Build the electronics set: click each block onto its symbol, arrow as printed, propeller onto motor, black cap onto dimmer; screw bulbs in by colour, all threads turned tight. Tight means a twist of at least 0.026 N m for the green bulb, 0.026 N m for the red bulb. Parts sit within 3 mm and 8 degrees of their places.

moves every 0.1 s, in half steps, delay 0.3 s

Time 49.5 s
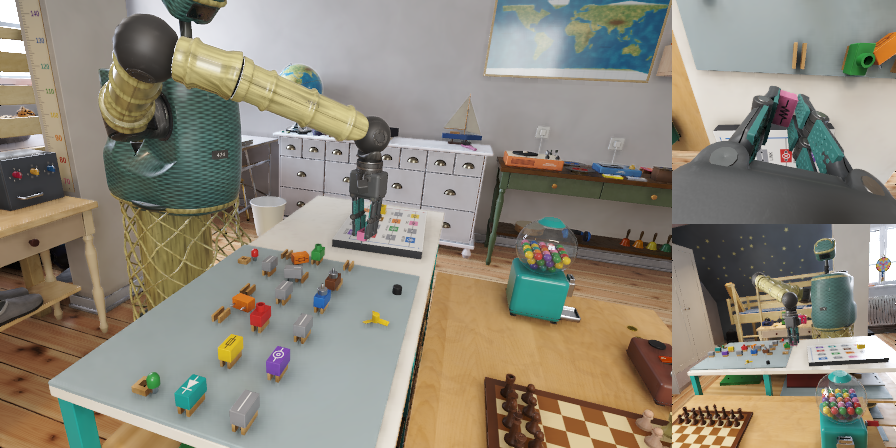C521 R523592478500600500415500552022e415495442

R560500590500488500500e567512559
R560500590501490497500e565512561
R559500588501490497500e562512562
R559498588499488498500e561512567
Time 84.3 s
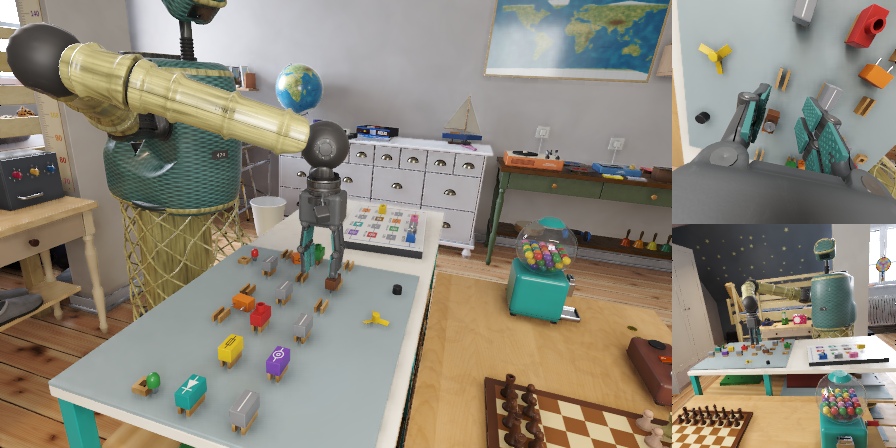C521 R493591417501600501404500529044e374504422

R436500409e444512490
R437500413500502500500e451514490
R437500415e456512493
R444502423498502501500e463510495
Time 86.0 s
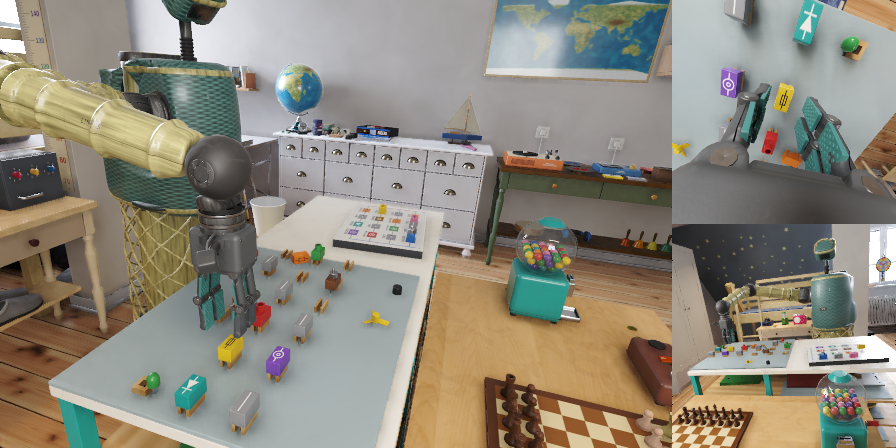C521 R462593375501600500405501531044e352510418

hold
R501516502
R501536502
R500546500
R497542499
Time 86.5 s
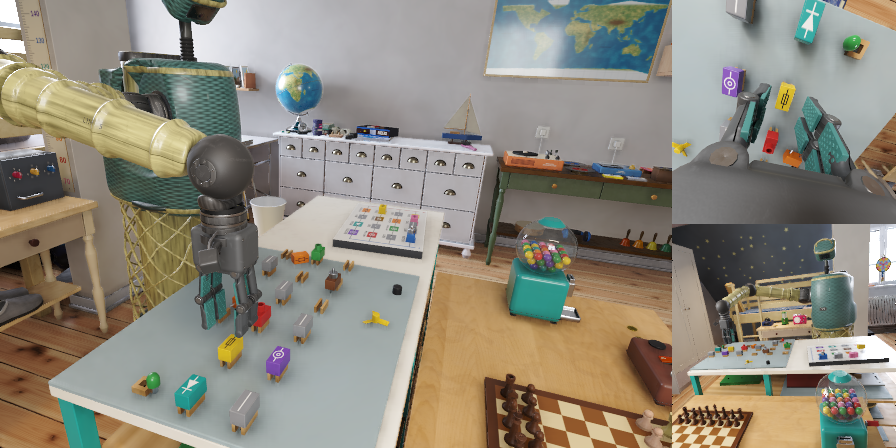C521 R462593375501600500405501531044e352510418

R498530501e503520495
R501518502
R501508502
hold
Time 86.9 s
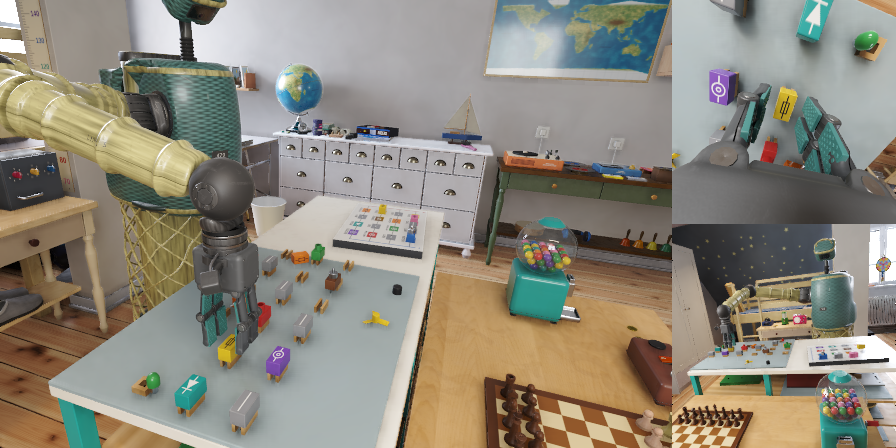C521 R462602375500600500405500531044e353514417

hold
R500498500501500502460
R500498500501500502460
R501500502500500500460
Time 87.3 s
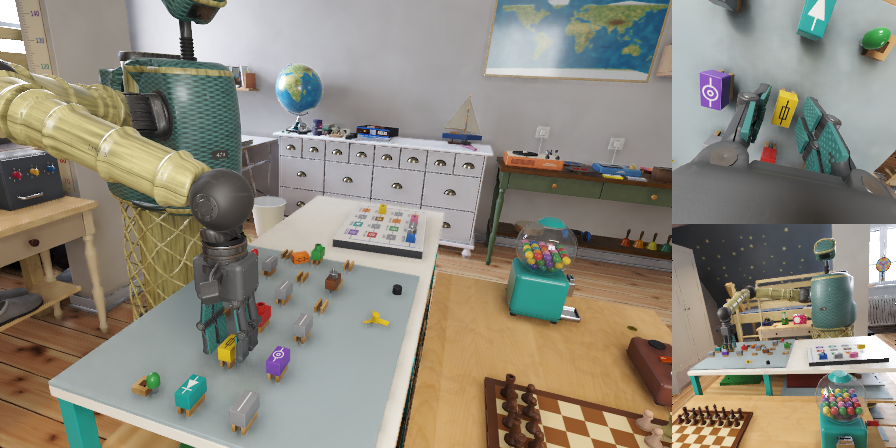C521 R462604375501600500405501531044e353514417

R501498502500500500474
hold
hold
hold
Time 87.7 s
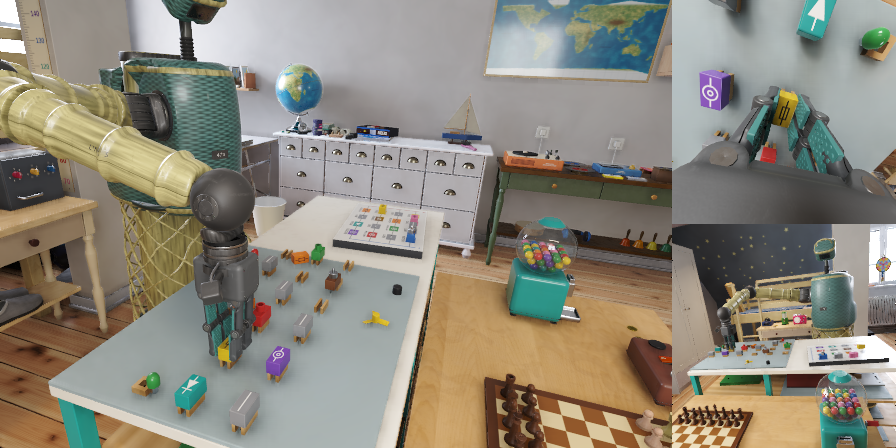C521 R462604375500600500405500531022e354514417

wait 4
R498500501
hold
hold
hold
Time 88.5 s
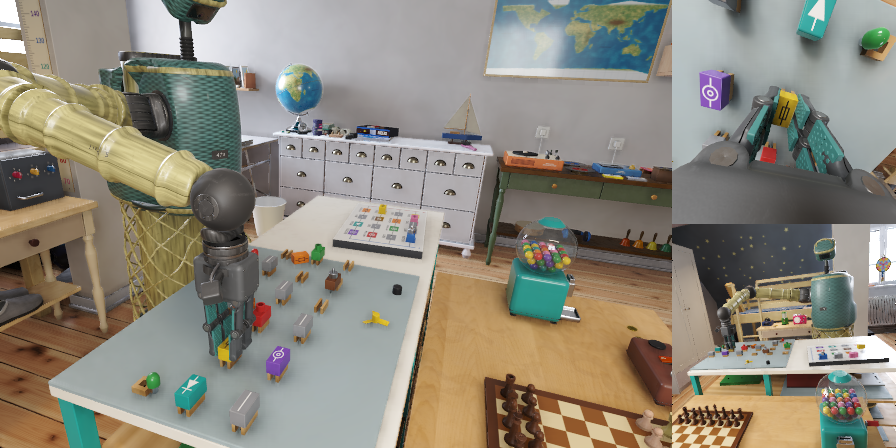C521 R462604375500600500405500531022e354514417

R500482500
R501462502
R509436516
R520420536e498468507
R536432560e509470508
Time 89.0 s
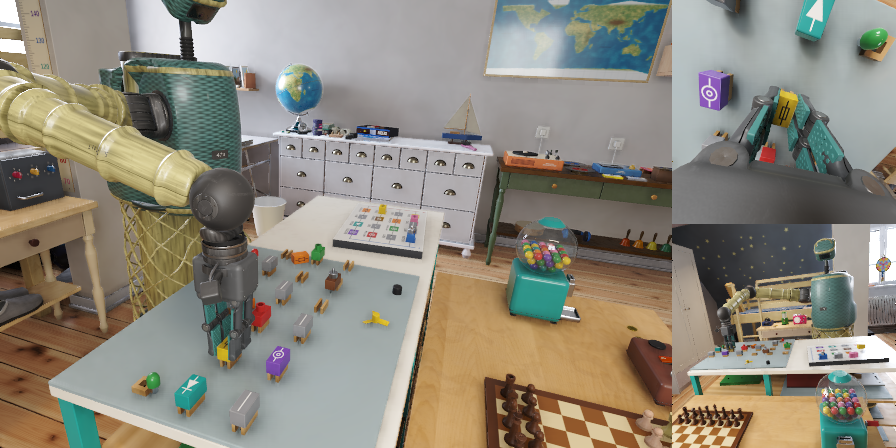C521 R462602375500600500405500531022e353513417

R546458580500498500500e521474508
R554482592e532482507
R557494595
R555500596
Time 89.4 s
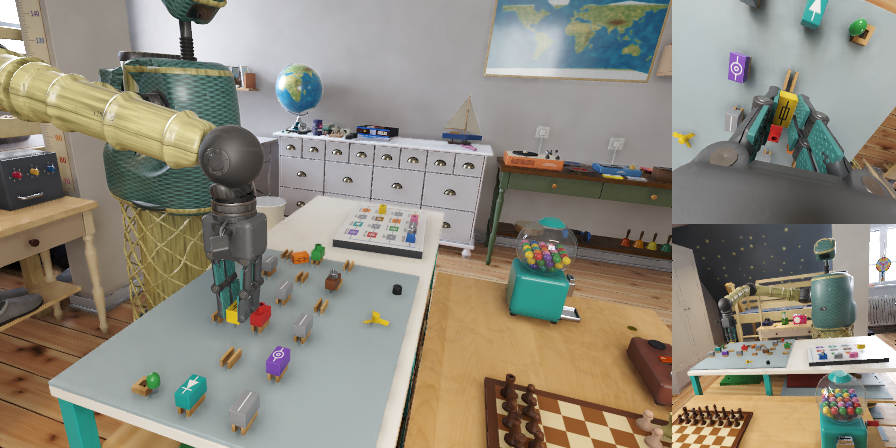C521 R466589382500600500405500531022e353507418

R555500596e549486510
R555498596e549490510
R555500596500498500500e554490512
R558500597e557488515
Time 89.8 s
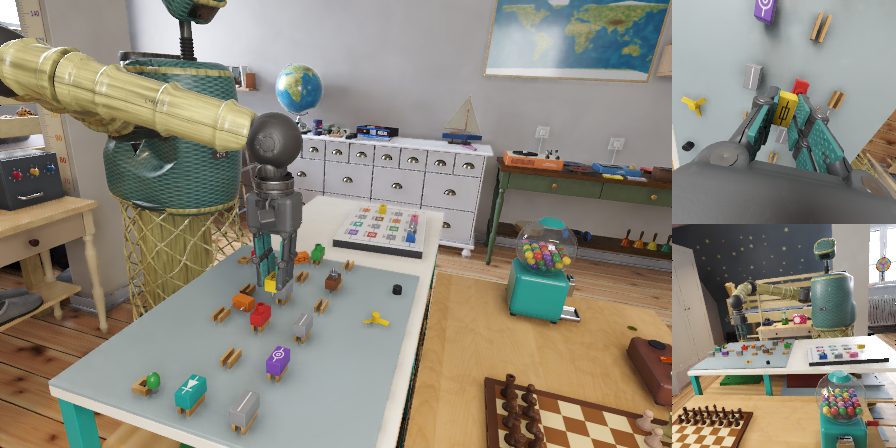C521 R478587402500600500405500530022e362503420

R558500597e560490517
R557498593e560488519
R555498594502498499500e561490521
R555498596e562488524
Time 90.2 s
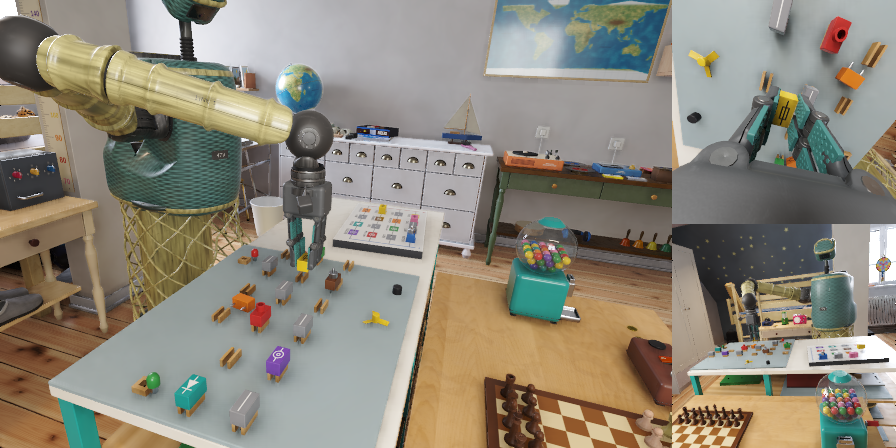C521 R490587423500600499404500529022e373500423

R555500596e565488528
R555498596e566490529
R555500596e568496531
R555500596499498498500e570494535
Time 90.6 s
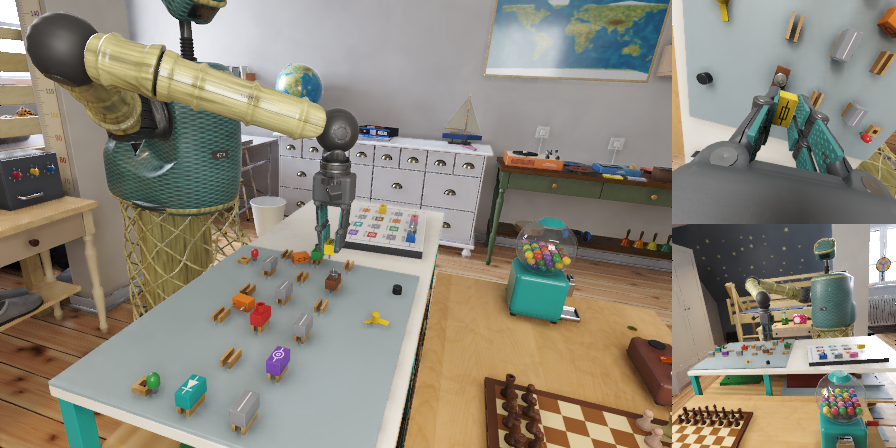C521 R504587446500600500404500528022e391497429

R555500594e568494537
R553500594e570496541
R555500594e571498545
R557498595502498499500e572500549
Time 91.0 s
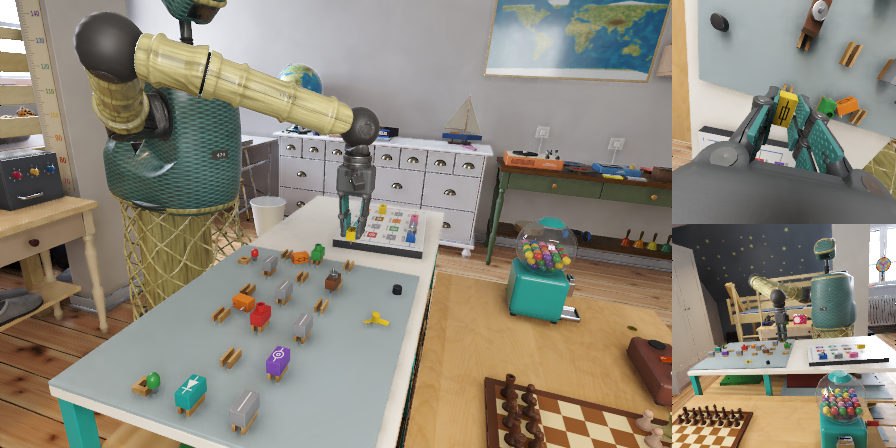C521 R515587464500600500404500528022e403496435

R555498594e571500551
R553500594e569502554
R555500594e568504556
R555500596e567506559
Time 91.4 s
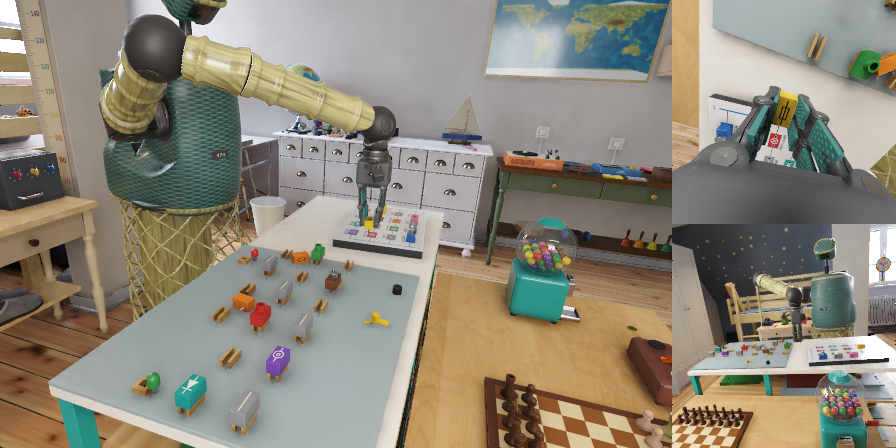C521 R527587484500600500404500527022e419495445

R555498594500498500500e566506563
R555500596e565508567
R555500594e562510569
R555500594e558510572
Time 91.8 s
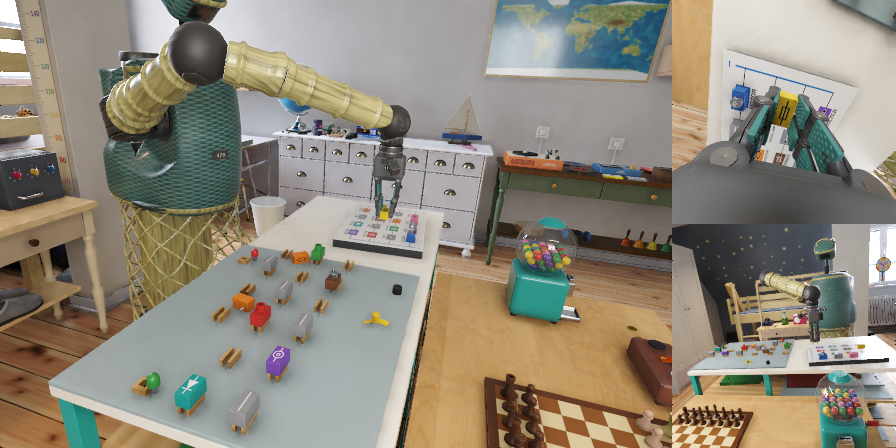C521 R539587505500600500404500527022e434496457

R555500594e557514574
R555500596499498498500e556516579
R555500594e553518582
R553504594e552522584
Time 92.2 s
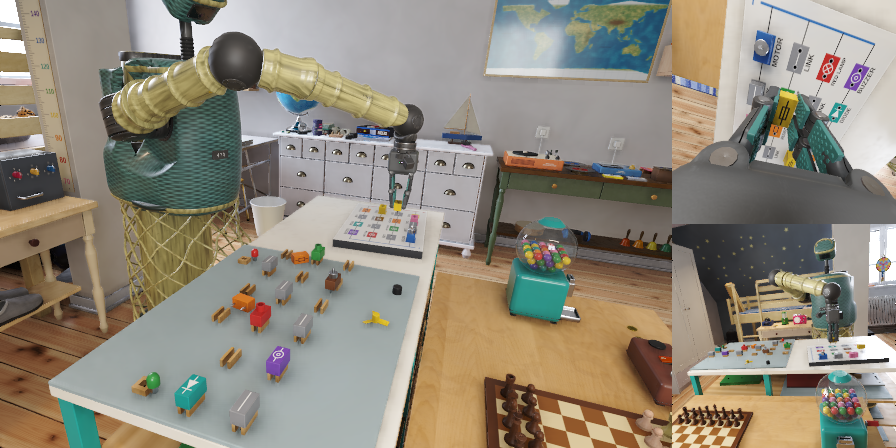C521 R551587525499600500403499526022e448498472

R552510591e548526585
R546522578e541530575
R536532560e531534559
R522532535
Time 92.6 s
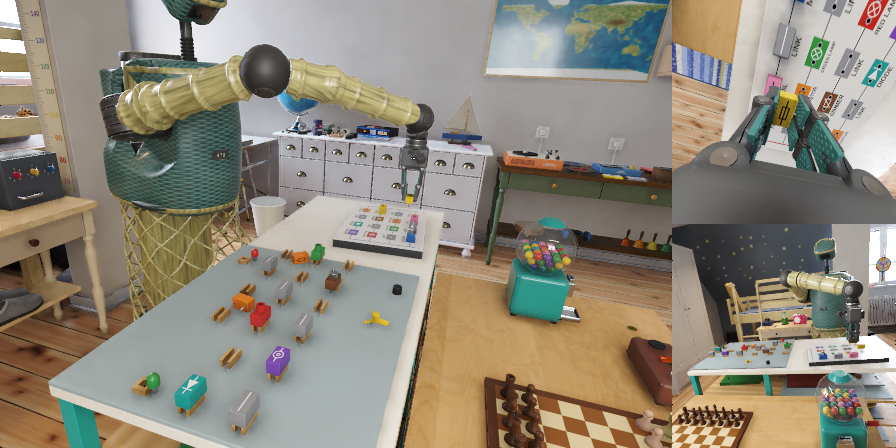C521 R563587546499600500403499525022e460503491

R509526514499498498500
R501514502
hold
hold
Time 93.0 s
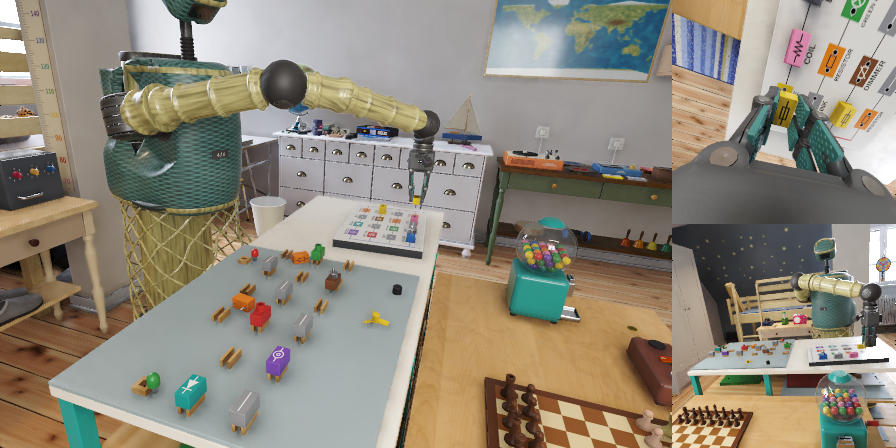C521 R572593560499600500403500525022e468510505

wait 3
R499500498
R499500496
hold
hold
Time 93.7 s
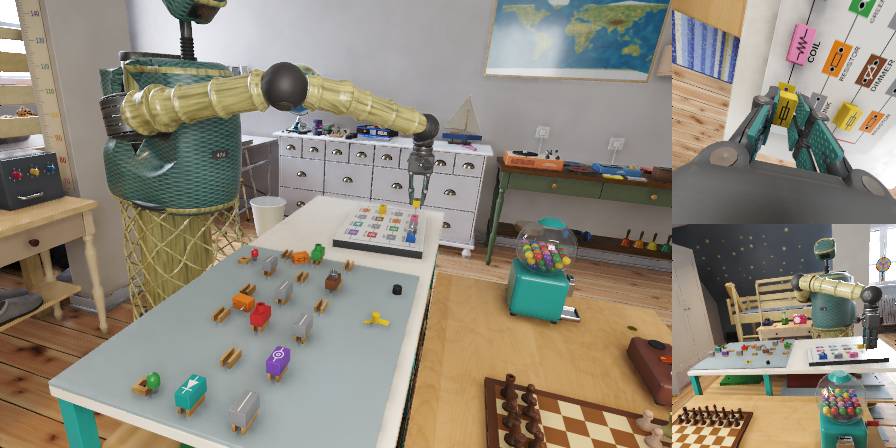C521 R571595560500600500403500524022e468510505

hold
hold
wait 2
R501510504503502501500
R502520506
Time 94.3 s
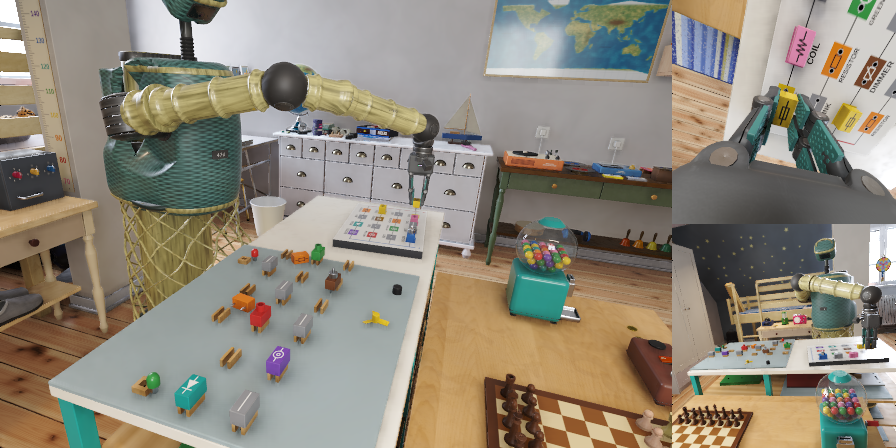C521 R571595559500600500403500524022e468510504

R503524503502500499500
R500522500
R498522501
R501524502
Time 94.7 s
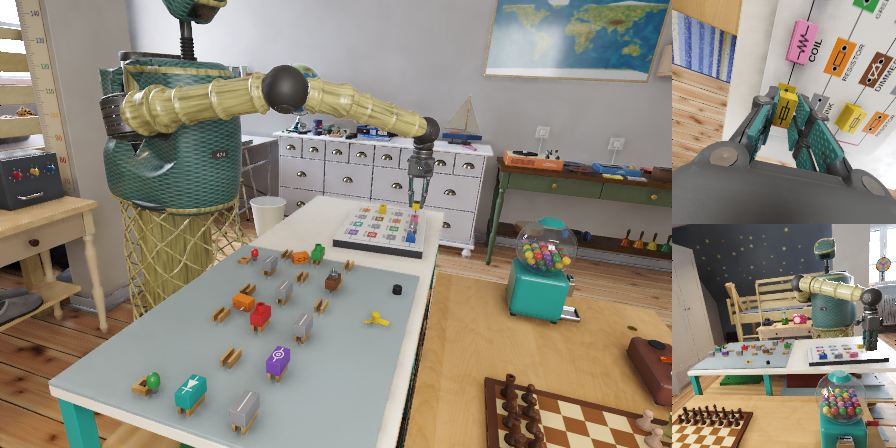C521 R572598560499600501403499525022e468512505

R503530501e504524501
R501538502
R501538502
R501548502
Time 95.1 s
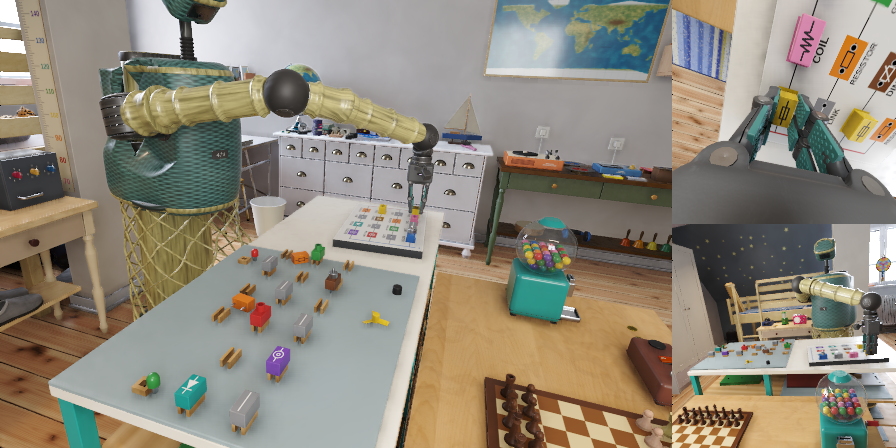C521 R572603560500600501403500525022e469514505

R501550502
R501548502
R501532502
R501516502
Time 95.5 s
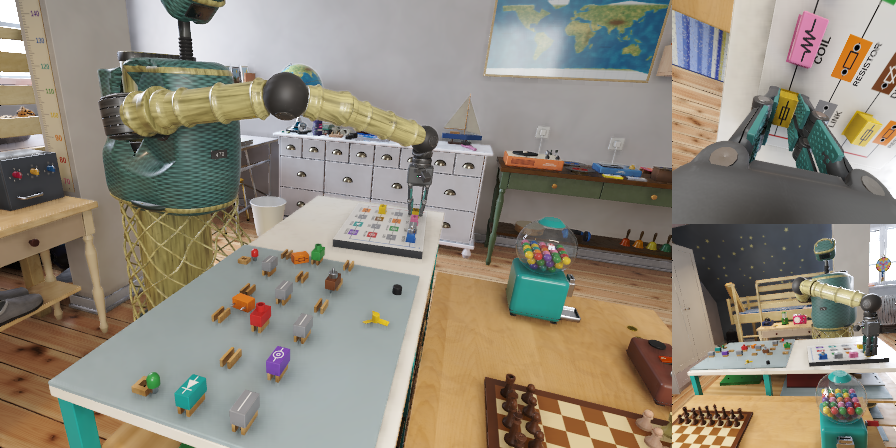C521 R572604560500600501403500525022e469516505

R501512502
R501510502
hold
R500510500
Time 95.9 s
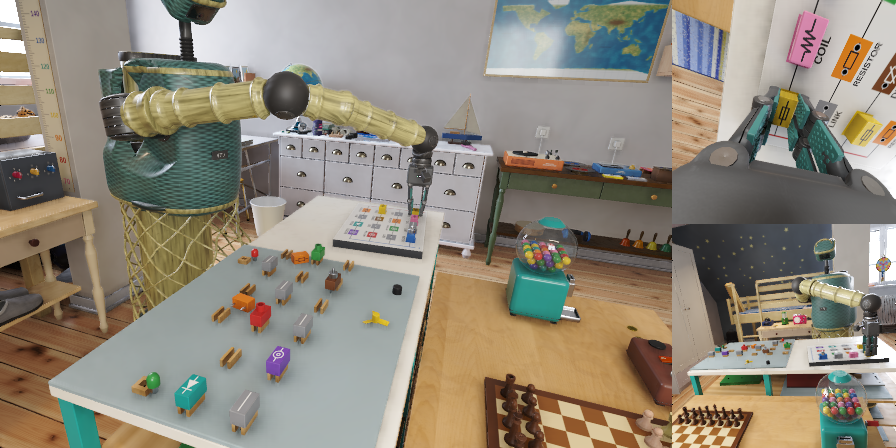C521 R572604560500600501403500525022e469515505

hold
R499506498
R499498498e500506494
R499494498
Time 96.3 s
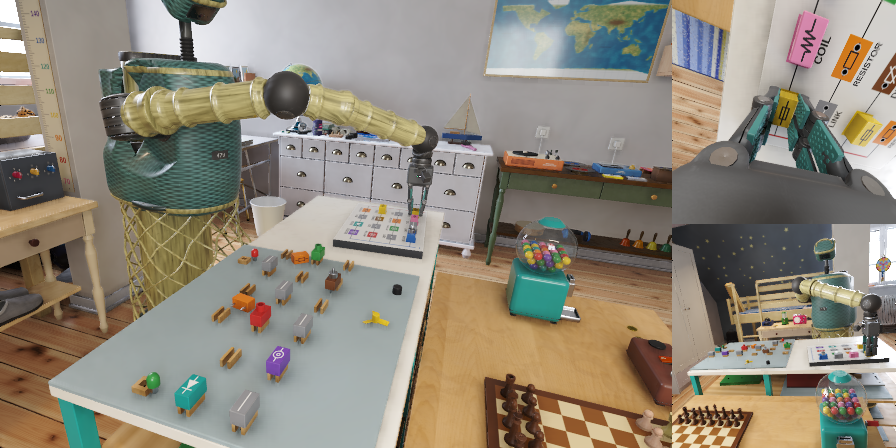C521 R572604560500600501403500525022e469515505

hold
R500496500
hold
hold
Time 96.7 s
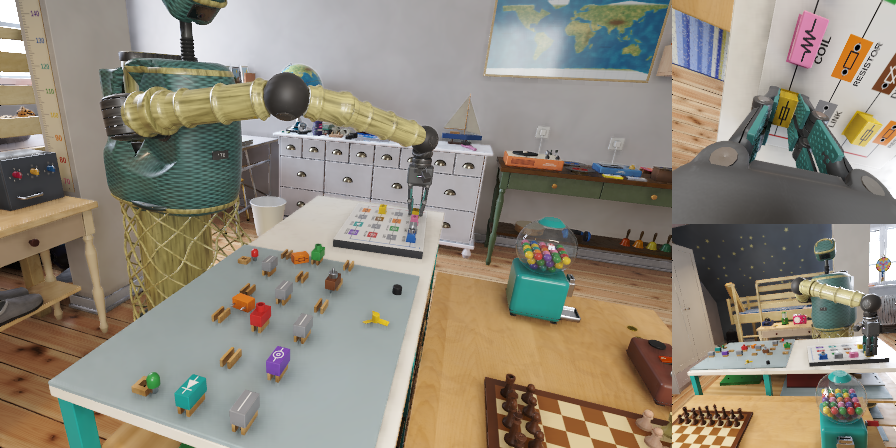C521 R572604560500600501403500525022e469516504

R500496500500500500516
hold
R499496503
R499500503
hold
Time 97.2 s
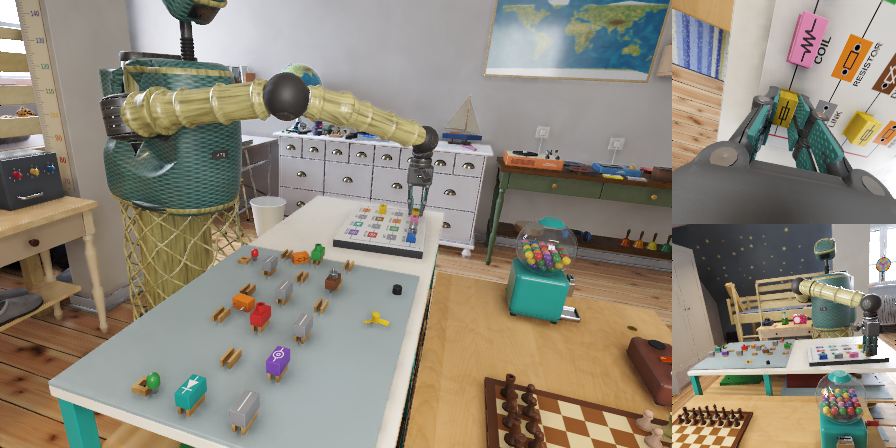C521 R572604560500600501403500525023e469516504

hold
R500484500
R497464497
R479446479
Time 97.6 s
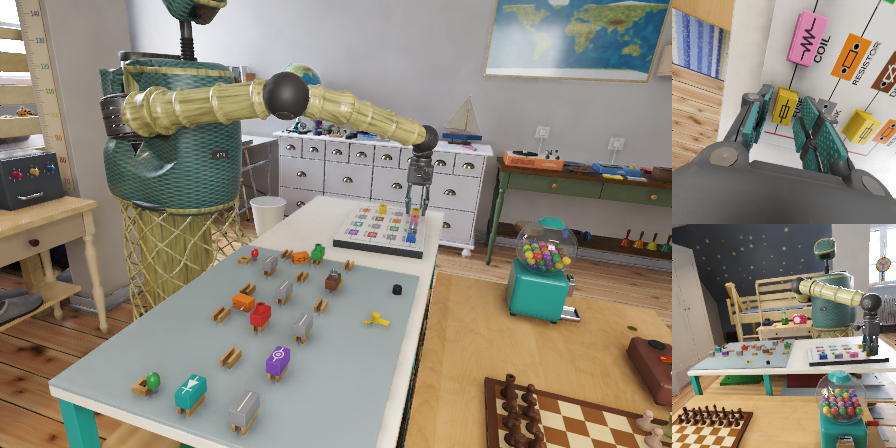C521 R572603560500600501403500525038e469515504

R458442459e466452439
R440456437e455454418
R428480426501502502506e446460408
R423494422e444466409
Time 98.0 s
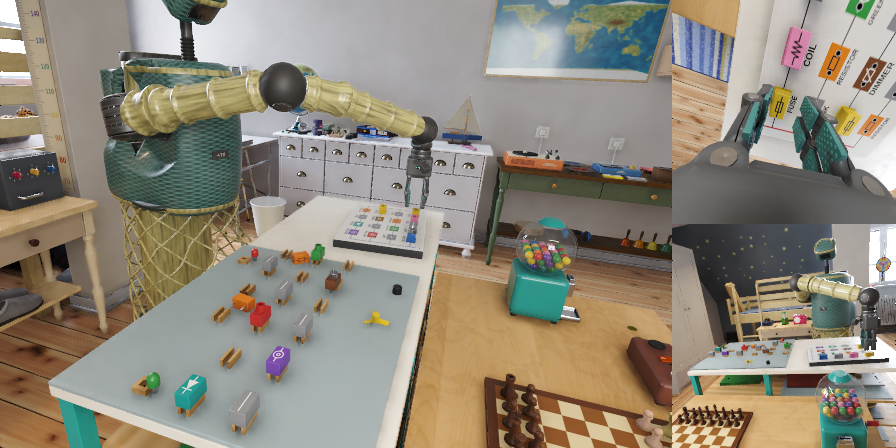C521 R569595557500600501403500525038e467510502

R420498420e440472410
R420500420501502502500e437478413
R420502418e432478417
R422502418e429478422
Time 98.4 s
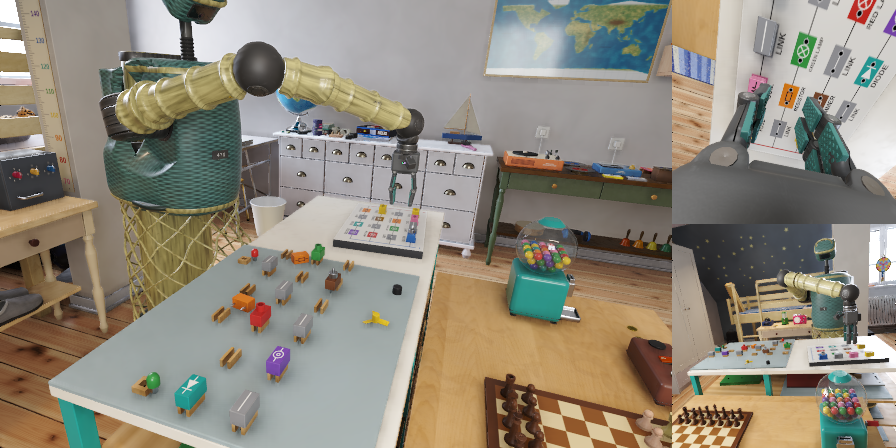C521 R551590539500600501403500526044e452499478

R422500420501502502500e428482424
R422500420e427484429
R420500420499502503500e424484434
R420500420e421488437
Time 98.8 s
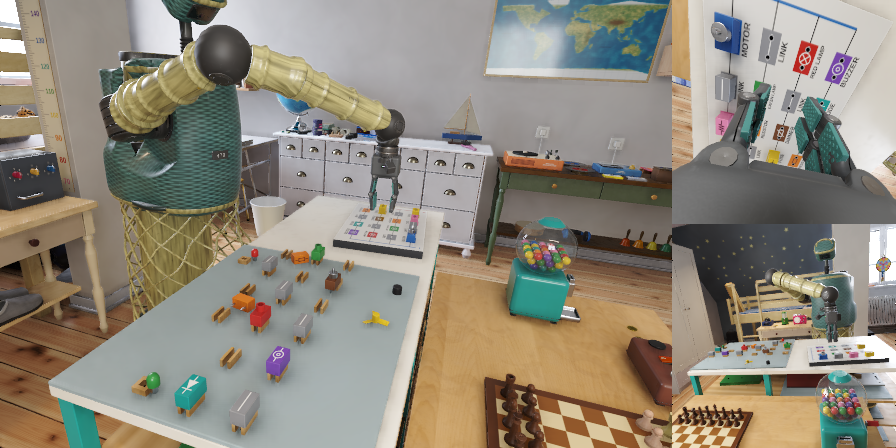C521 R536591524500600501404500527044e441495465

R423500422e417492438
R422500420500502500500e417492442
R422502420e415496445
R423500422e412498448
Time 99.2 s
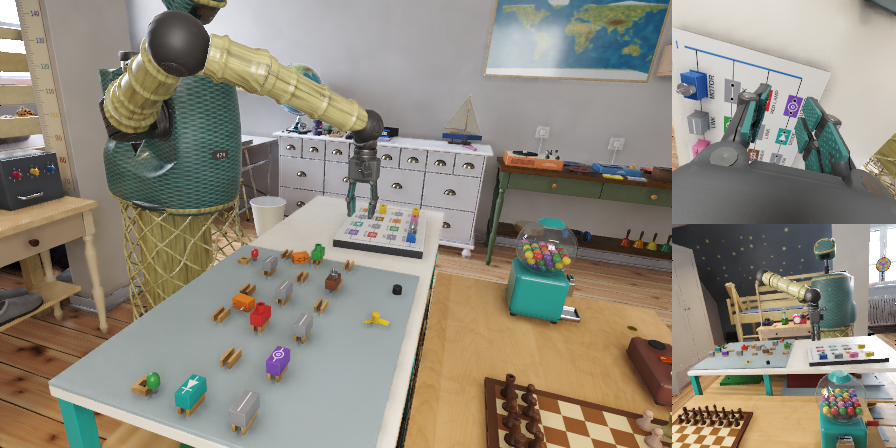C521 R517590505500600501404500528044e420492447

R423500424499502503500e412498452
R423500422e411500457
R423500422e405502459
R422500420500502500500e402506462
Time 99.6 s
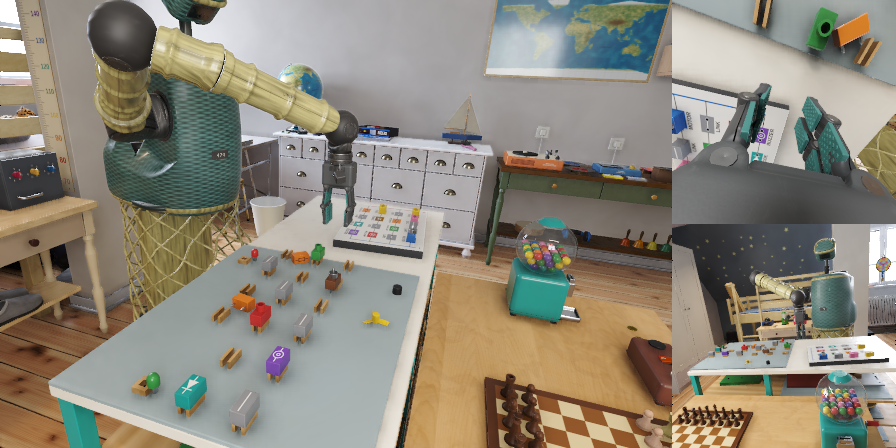C521 R502591490501600501404500529044e405491438

R423500422e401508466
R423500422499502503500e405510471
R426502425499502503500e409512476
R435502433e414512481
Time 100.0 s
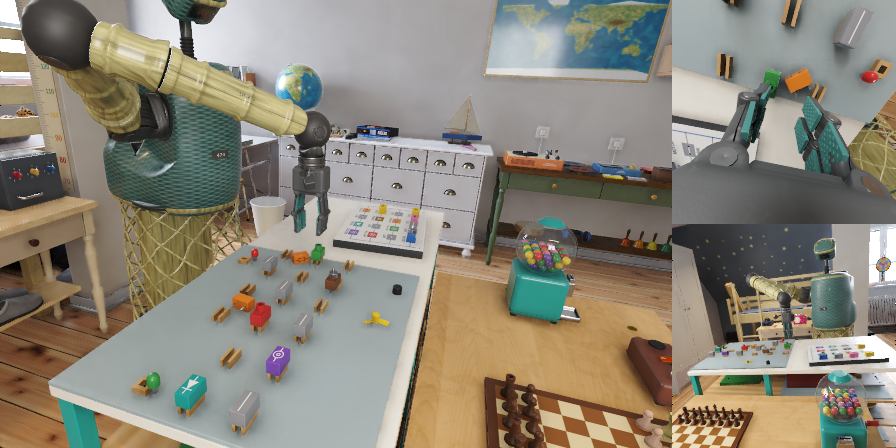C521 R485591473501600501405501530044e384492429

R442504443e428514485
R463508461
R480510477
R493506490
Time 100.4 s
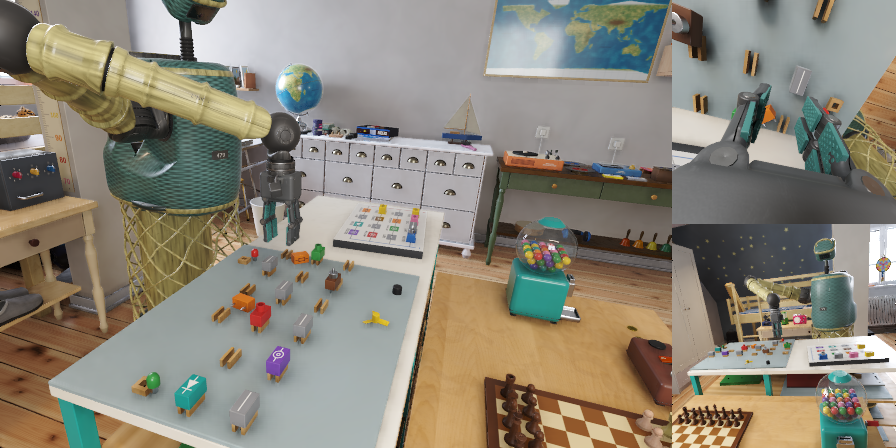C521 R468591456501600501405500531044e359495422

R497502499
hold
hold
hold
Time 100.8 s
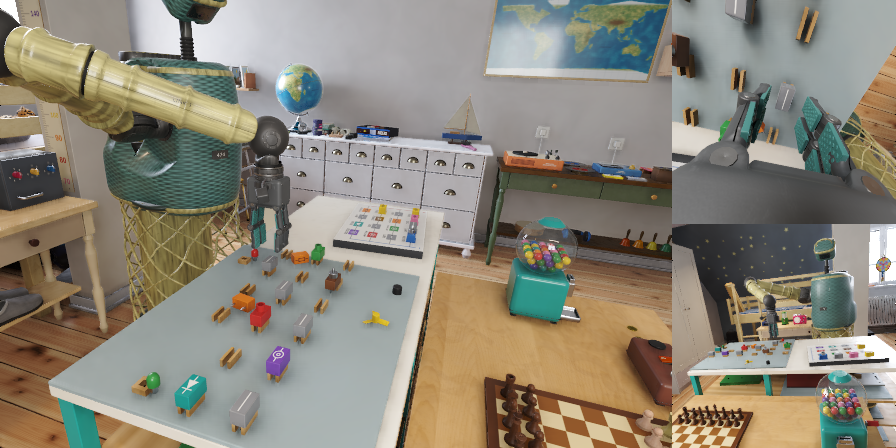C521 R466593452500600501405500531044e356496422

R503498501
hold
R503498503
hold
hold
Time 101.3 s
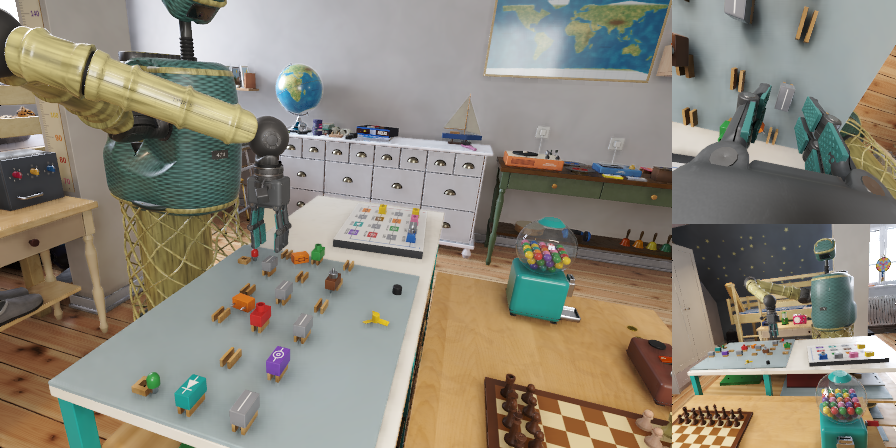C521 R466593453500600500405500531044e356496422

hold
R498518501
R498538501
R498546501e511524494
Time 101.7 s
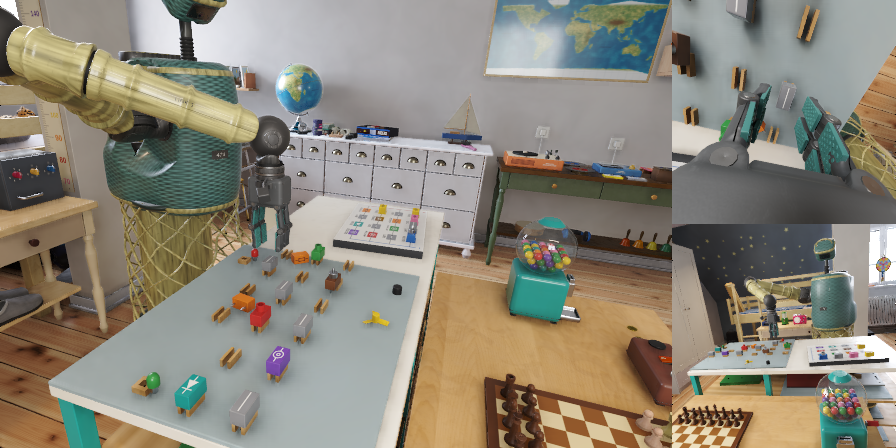C521 R466592453500600500405500531044e356496422

R500542500
R497532499
R498520501
hold
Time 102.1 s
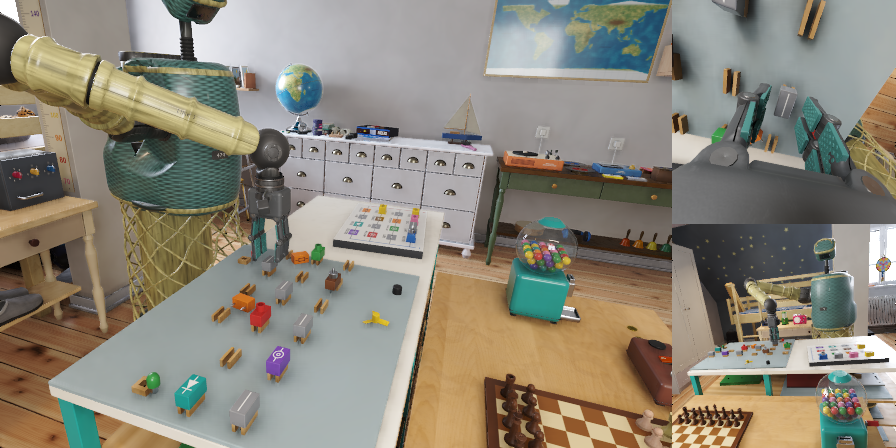C521 R466601453500600500405500531044e358500421

hold
R500498500498500501460
R500500500498500501460
R501500502500500500460
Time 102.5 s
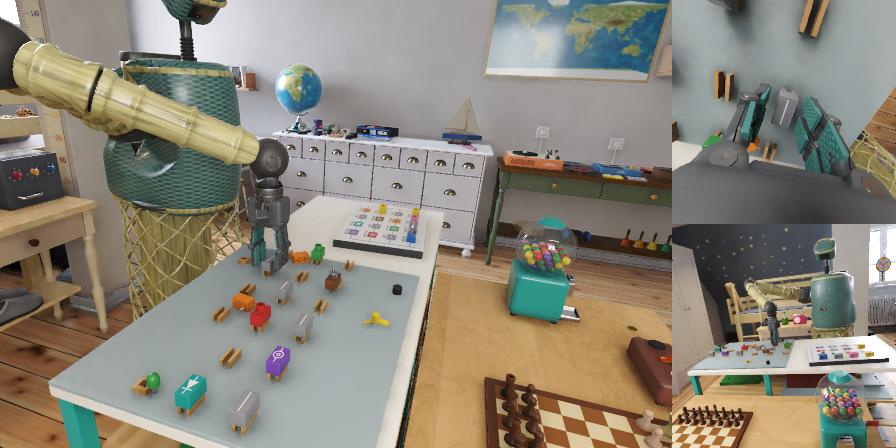C521 R465604453500600500405500531044e359501421

hold
hold
hold
hold
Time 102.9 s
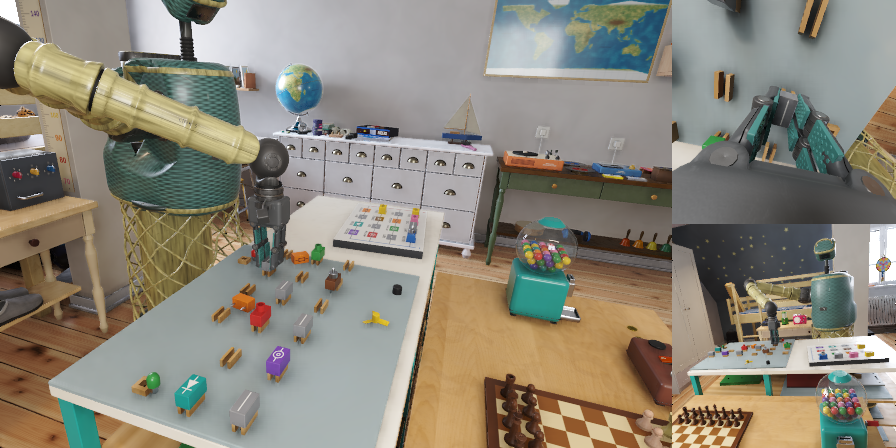C521 R465604453500600500405500531022e359500421

hold
R500500500
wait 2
R500484500
R503464503
R514436512e498476507
R529422524e516468512
R555434541e550466518
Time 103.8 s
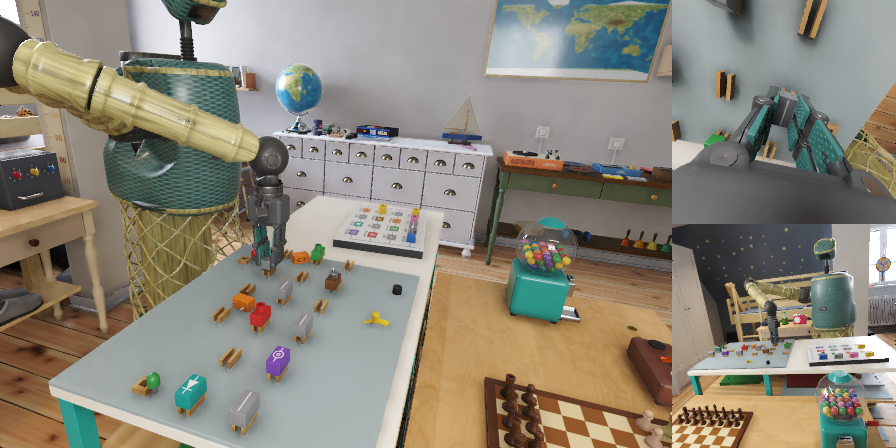C521 R465602453500600500405500532022e358500421

R579458557500498500500e583470524
R589482564e601480527
R590494566500498500500e603488528
R590500566e605496532
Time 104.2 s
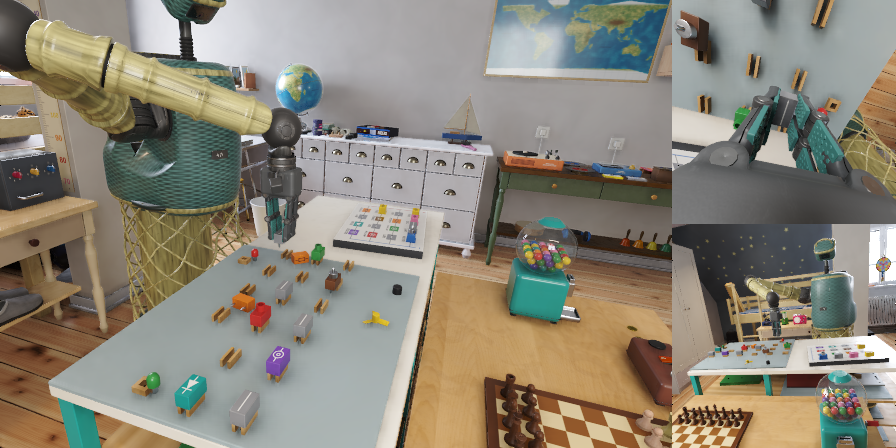C521 R474588459500600500405500531022e363493423

R590502566499498498500e602498537
R591502568e599500540
R591500568499496498500e598502544
R592500565e594506546
